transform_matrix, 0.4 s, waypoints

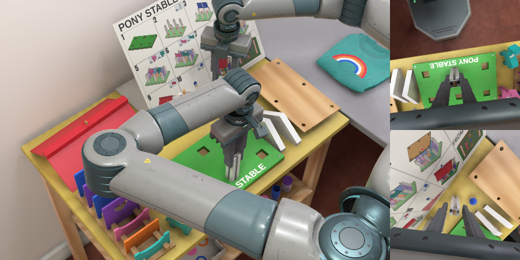R 677 -143 820, 0 0 -100, -90 -43 0, 41. L 468 44 823, 1 0 -100, 6 100 0, 24. Base. Camera -26 666 1908, 45 -44 -78, -70 -71 0
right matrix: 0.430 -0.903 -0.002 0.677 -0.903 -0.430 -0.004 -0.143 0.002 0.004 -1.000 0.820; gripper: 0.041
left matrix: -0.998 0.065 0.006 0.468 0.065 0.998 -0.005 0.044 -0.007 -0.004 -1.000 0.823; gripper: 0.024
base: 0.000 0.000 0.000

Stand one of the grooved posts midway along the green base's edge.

right matrix: 0.430 -0.903 0.003 0.677 -0.903 -0.430 0.003 -0.143 -0.001 -0.004 -1.000 0.818; gripper: 0.005
left matrix: -0.998 0.065 0.005 0.468 0.065 0.998 -0.004 0.045 -0.006 -0.004 -1.000 0.818; gripper: 0.039
